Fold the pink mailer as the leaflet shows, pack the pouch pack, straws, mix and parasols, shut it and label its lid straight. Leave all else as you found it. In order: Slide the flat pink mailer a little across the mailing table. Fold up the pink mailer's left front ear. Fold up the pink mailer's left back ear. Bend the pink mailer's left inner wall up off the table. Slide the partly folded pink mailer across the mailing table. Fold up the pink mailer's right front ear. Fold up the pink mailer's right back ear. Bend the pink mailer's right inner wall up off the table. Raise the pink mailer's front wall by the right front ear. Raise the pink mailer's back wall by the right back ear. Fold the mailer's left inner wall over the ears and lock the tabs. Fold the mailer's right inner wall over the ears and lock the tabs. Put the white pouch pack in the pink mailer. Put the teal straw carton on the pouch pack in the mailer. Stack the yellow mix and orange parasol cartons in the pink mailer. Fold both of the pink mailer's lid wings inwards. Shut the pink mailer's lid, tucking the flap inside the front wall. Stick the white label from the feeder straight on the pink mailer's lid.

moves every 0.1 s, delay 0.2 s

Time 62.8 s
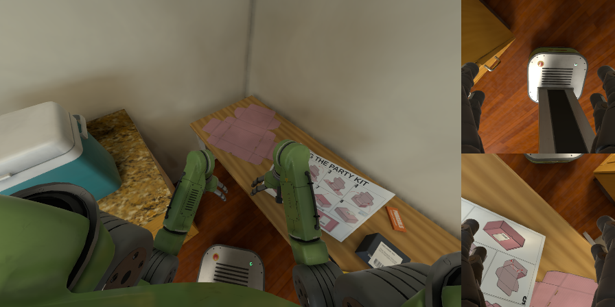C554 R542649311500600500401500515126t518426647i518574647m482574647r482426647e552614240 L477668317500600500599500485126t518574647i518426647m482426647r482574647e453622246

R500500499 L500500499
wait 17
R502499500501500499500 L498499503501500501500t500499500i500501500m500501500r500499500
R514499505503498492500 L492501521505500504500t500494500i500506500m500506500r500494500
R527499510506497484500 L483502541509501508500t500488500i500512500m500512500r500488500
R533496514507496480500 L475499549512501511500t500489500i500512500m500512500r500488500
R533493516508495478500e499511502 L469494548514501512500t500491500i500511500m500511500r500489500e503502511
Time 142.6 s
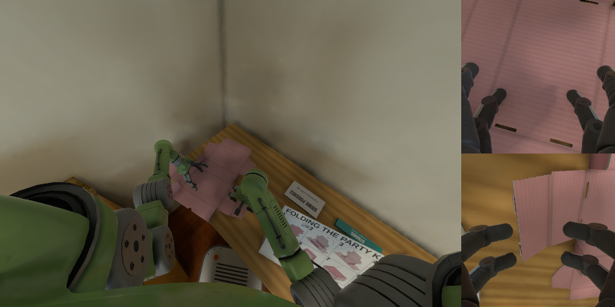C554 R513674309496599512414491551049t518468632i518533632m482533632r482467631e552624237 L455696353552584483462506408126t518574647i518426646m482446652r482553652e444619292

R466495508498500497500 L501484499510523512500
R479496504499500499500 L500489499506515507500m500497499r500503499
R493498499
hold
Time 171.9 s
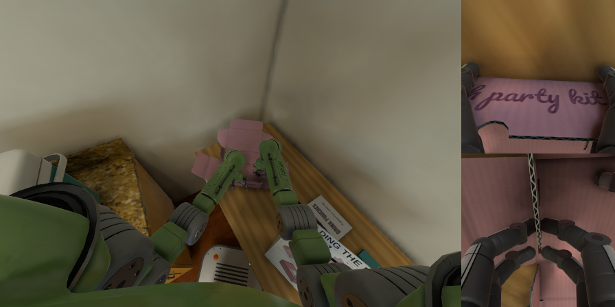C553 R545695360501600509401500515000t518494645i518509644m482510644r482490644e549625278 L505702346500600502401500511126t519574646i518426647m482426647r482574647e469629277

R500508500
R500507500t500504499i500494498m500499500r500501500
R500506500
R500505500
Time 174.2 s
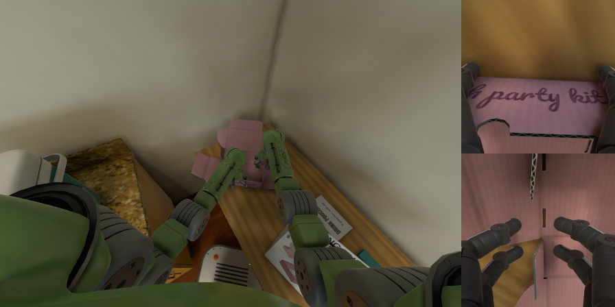C554 R549688371501600509401500515036t518474646i518526647m482526646r482473646e551616291 L505701345500600498401500511126t519574646i518427646m482426647r482573647e470628279

R502499516
hold
hold
hold
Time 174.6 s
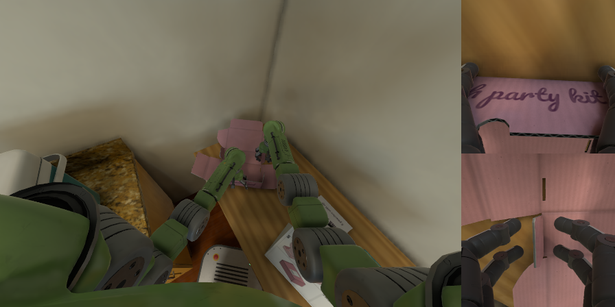C554 R550686380501600508401500515036t518474646i518526647m482526646r482474646e551611298 L505701345500600498401500511126t519574646i518425646m482426647r482573647e470628279

Rm500494500r500507500 Li500501500m500513504r500485505
Rm500488498r500512498
Rm500486496r500514496
Rm500486495r500514495
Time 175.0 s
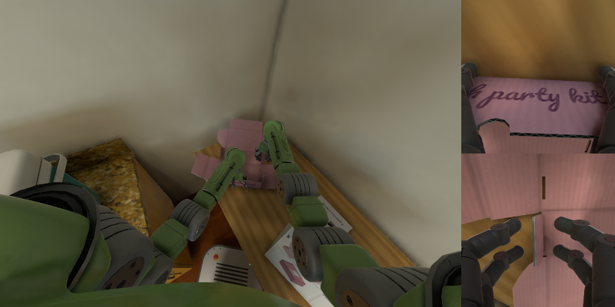C554 R550686380501600509401500515036t518474646i518526647m482524646r482476646e551612298 L505701345500600498401500511126t519574646i518425646m482426647r482573647e470628279

Rm500487495r500513495 Lr500485504
Rm500487494r500513494
Rm500488493r500512493
Rm500488493r500512493 Lr500486504
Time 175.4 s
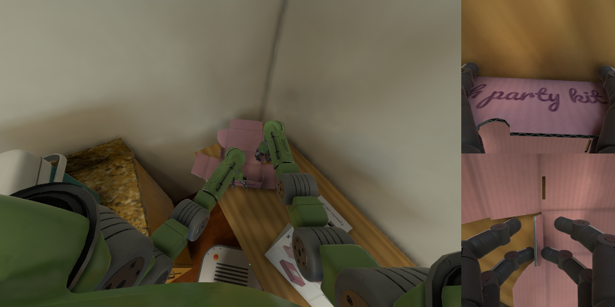C554 R550686379501600509401500515036t518474646i518526647m482508642r482492642e551612298 L505701345500600498401500511126t519574646i518426647m482426647r482573647e470628279

Rm500488493
Rm500488493r500512494 Lm500513504
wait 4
Lr500487504
hold
hold
R500499498500501500500
R500498495
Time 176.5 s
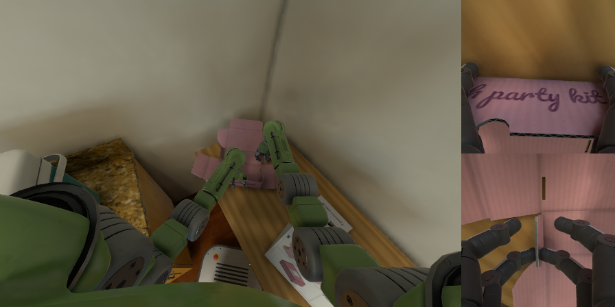C554 R550686379501600509401500515036t518474646i518526647m482507640r482493641e551612298 L505701345500600498401500511126t519574646i518426646m482426647r482573647e470628279

R499498492 Lm500512503
R497499490 Lm500512504
R496500488
R495501485
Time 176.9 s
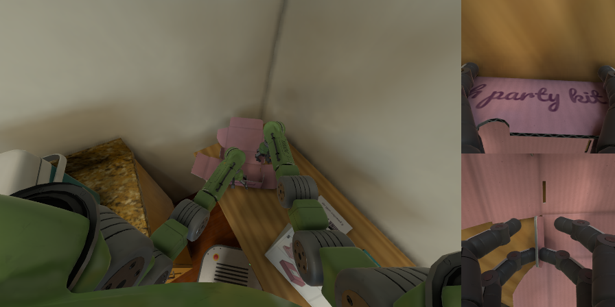C554 R549686377501600509401500516036t518474646i518526647m482507640r482493641e550614294 L505701345500600498401500511126t519574646i518426646m482426646r482574647e470628279

R495503482 Lr500488504
R495505481e499513482
R496507482e499513483
R497509483
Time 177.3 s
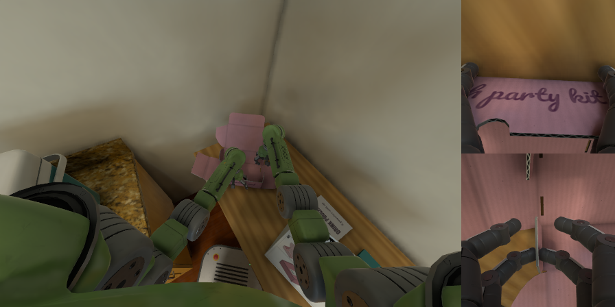C554 R548686370502600509401500516036t518474646i518526647m482506640r482493641e550618287 L505701345500600498401500511126t519574646i518426646m482426647r482573647e470628279

R498511484
R498512485 Li500500501
R497512487
R497512490
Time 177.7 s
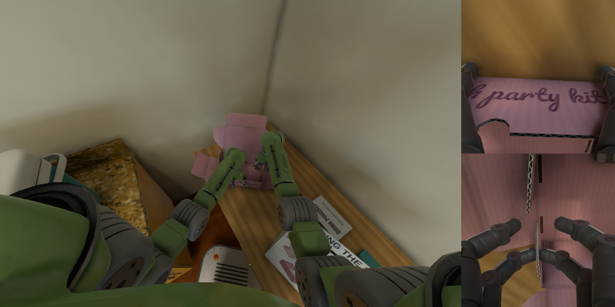C553 R546688364502600509401500516036t518474646i518526647m482506639r482493641e550622281 L505701346500600498401500511126t519574646i518426646m482426647r482573647e470628280

R497510493 Lm500511504
R497509494
R498507497 Li500502500r500488505
hold
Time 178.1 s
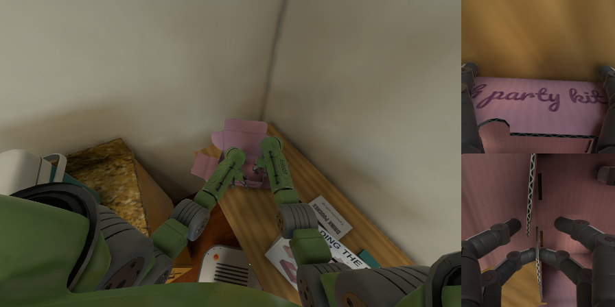C553 R545692360502600509401500516036t518474646i518526647m482506639r482493641e549624278 L505701346500600498401500511126t519574646i518425647m482426647r482574647e470628280

hold
Rt500507500i500491500 Li500500499r500489504
Rt500512501i500486496 Li500499499
Rt500512501i500486496 Lr500489503
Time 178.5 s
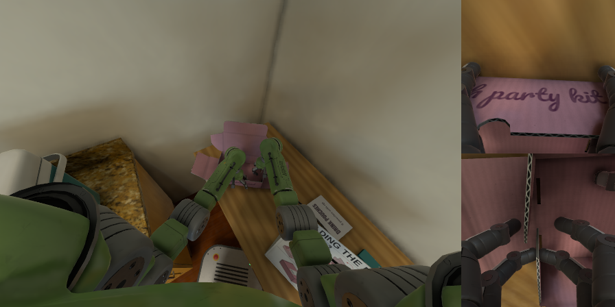C553 R545692360502600509401500516033t518475646i518525647m482506639r482493641e549624278 L505701346500600498401500511126t519574646i518428647m482426647r482573648e470628280

Rt500513499i500486495 Li500498499
Rt500510499i500488496 Li500497499r500490503
Ri500489496 Lm500511503r500490503
Rt500504499i500490496
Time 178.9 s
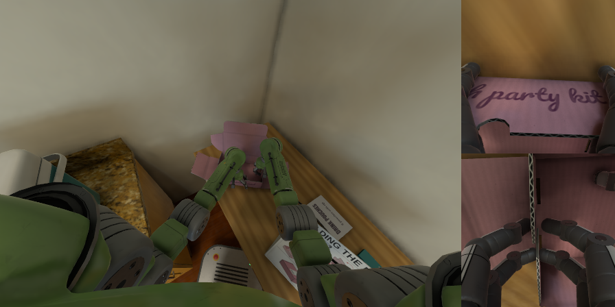C553 R545692360502600509401500516001t518491646i518508642m482506639r482493641e549624278 L505701346500600498401500511126t519574646i518427647m482426647r482573647e470628280

Rt501506498i500489495
Lr500490503
Rt500503498 Lm500510504
Rt500506497
Rt499509496
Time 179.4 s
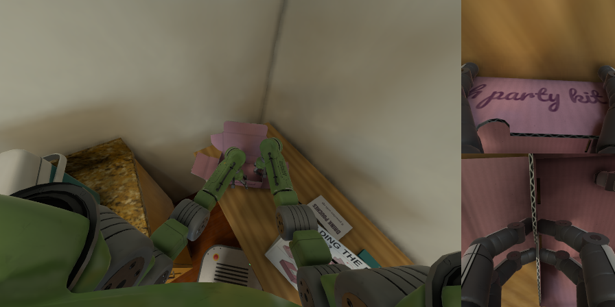C553 R545692360502600509401500516000t519491647i518505642m482506639r482493641e549624278 L505701346500600498401500511126t519574646i518426646m482426646r482573647e470628280

Rt500512495 L498507497r500491503
R500504500t500515493 L498494497498500500500
R500505500t500517492 L498477497499500500500
R500505499t500517491 L499462499501500500500m500505502r500498501
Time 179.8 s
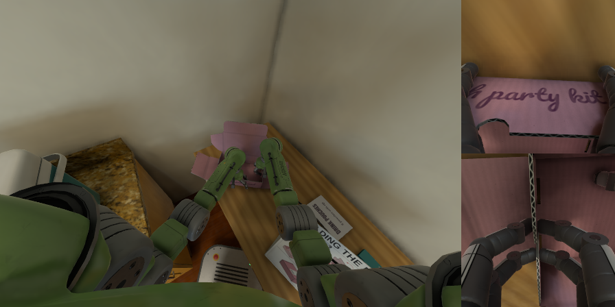C553 R545692360502600509401500516000t518492646i518506642m482506639r482493641e549624277 L505701345500600498401500511126t519574646i518426646m482427647r482572647e469627279

L499456500501501500500i500501501m500494498r500506498
L499457501501502500500m500491497r500508498
L499458502501503500500m500492497r500507498
L500472502e501492503
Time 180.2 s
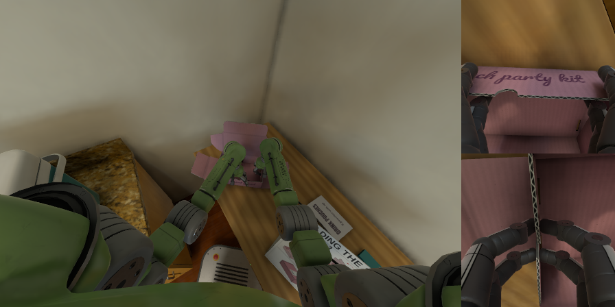C554 R545692359502600509401500516000t518494646i518508642m482506639r482493640e549624277 L505685345500600500401500512126t519574646i518425646m482432649r482569649e468622277

L500489501r500501499e502498503
Le501500502
hold
L500500499
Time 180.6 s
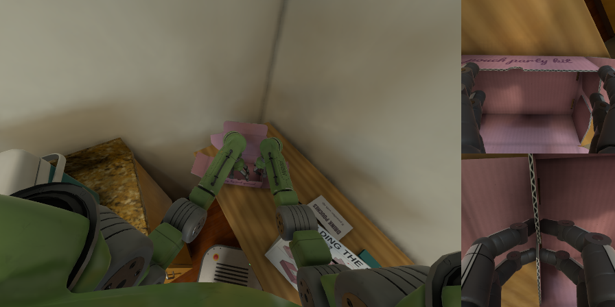C554 R545692359502600509401500515000t518494645i518508642m482506639r482493640e549624277 L504675345500600500401500515126t519574646i518426647m482426647r482573647e469620277

hold
L494498504501500499500t500494501i500504500m500504500r500496500
L478495515502500496500t500488501i500510500m500510500r500490500
L463492524503500494500t500487501i500511500m500511500r500488500
L456491525503500494500t500490499i500510499m500510499r500489499
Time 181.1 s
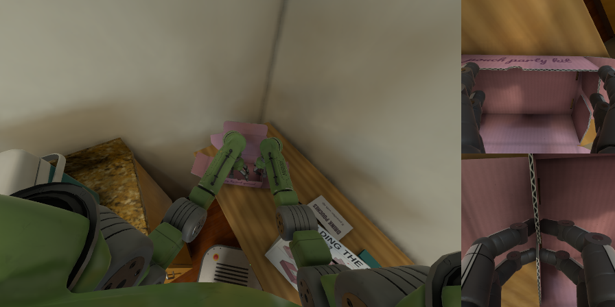C554 R545692359502600509401500515000t518494645i518508642m482506639r482493640e549624277 L502675347502600501401501515126t519571647i518429647m482429647r482571647e467620278

L454491522504500493500t500494499i500510499m500510499r500489499
L453493520504500493500t500495500i500510500m500510500r500489500
L453496517504500494500t500495500i500511500m500511500r500487500
L453499515504501494500t500494500i500512500m500512500r500487500
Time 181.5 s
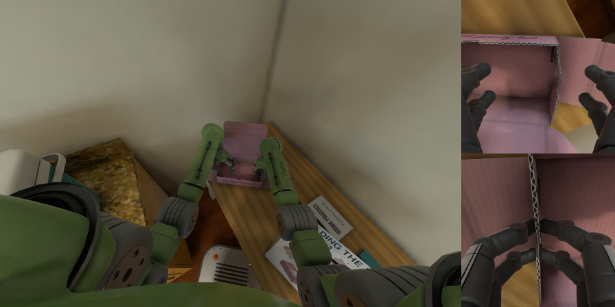C554 R545692359502600509401500515000t518494645i518508642m482506639r482493640e550624277 L484671357512599506402511515099t519558646i518443647m482443647r482556646e460621279

L452502512504501494500t500493500i500511500m500511500r500488500
L451503511504501494500t500492500i500511500m500512500r500489500
L450504510504501495500t500492500i500510500m500510500r500495500
L450506509504500495500t500491500i500505500m500505500r500495500
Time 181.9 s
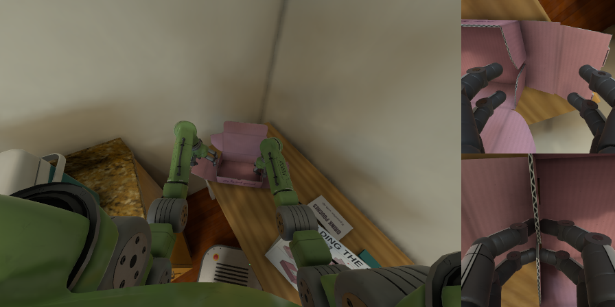C554 R545692359502600509401500515000t518494645i518508642m482506639r482493640e549624277 L463671364522597511404520517079t519551647i518456647m482456647r482542646e452622281

L452508508504500494500t500491500i500504500m500504500
L456511507504501494500t500495500m500502500r500499500
L465519506503501495500t500496500i500511499m500511499r500490499
L481531504501501494500t500499500i500501500m500501500r500499500
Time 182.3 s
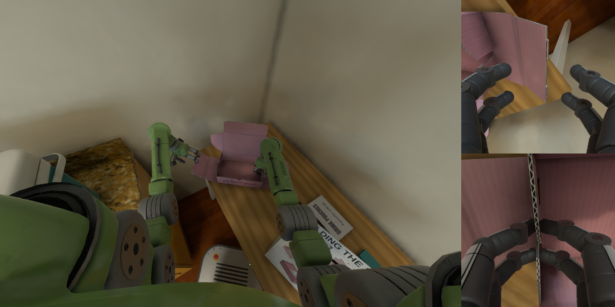C554 R545692359502600509401500515000t518494645i518508642m482506639r482493640e550624277 L442674368532594516406528520061t519540647i518463647m482463647r482536646e443622285

L496537501500501494500t500496500i500504500m500504500r500496500
L509531499500501495500t500497500i500496500m500496500r500504501
L521519497500502493500t500498500
L533505495499503488500r500503500
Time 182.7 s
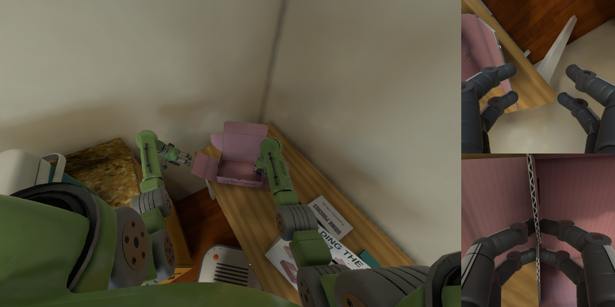C554 R545692359502600509401500515000t518494645i518508642m482506639r482493640e550624276 L435687369541590516410537522053t519537647i518467647m482468647r482532646e440625288

L539495494498503486500
L536492495497503487500i500494501
L530491496498503489500
L528491496499503490500i500496501
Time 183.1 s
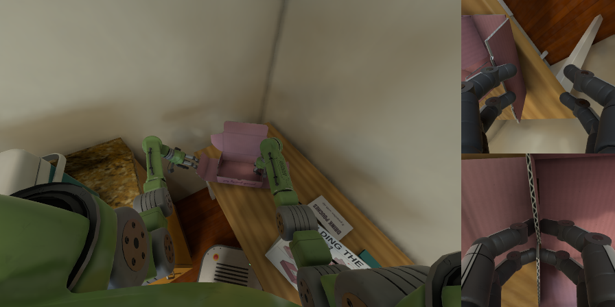C554 R545692359502600509401500516000t518494645i518508642m482506639r482493640e550624277 L448688368556582513418552525053t519536647i518467646m482465646r482535647e441625289

L527492495499502491500
L525493496499502493500i500498500
L525494496499502495500
L525495496499501495500
